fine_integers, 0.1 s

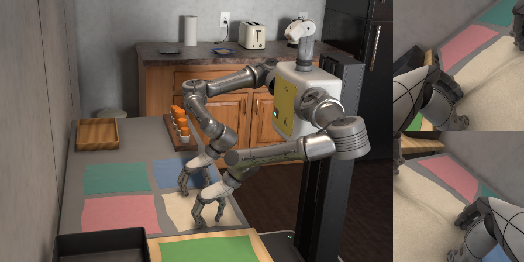R 530 197 16, 1 0 -100, 100 -1 1, 50, tips 13 17 134, 24 83 136, 6 84 135, -12 84 131. L 526 394 21, 0 0 -100, -100 0 0, 39, tips 14 -23 134, 25 -78 135, 7 -78 135, -11 -79 132. Base. Camera 862 1627 853, -21 -90 -38, -98 22 3
52993,19712,1607,22275,22071,38,4995,1313,1740,13410,2442,8348,13573,622,8361,13509,-1152,8421,13106,52634,39420,2148,-22182,22246,-73,3881,1414,-2343,13373,2506,-7846,13492,652,-7841,13487,-1127,-7945,13171,0,0,0

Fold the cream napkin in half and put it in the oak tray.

52869,19748,1431,22253,22084,40,5328,1223,1478,13463,2451,8385,13581,619,8375,13509,-1148,8430,13104,52601,39459,1832,-22173,22234,-73,3997,1404,-2238,13381,2519,-7893,13487,655,-7844,13441,-1130,-7933,13171,2,-2,-1
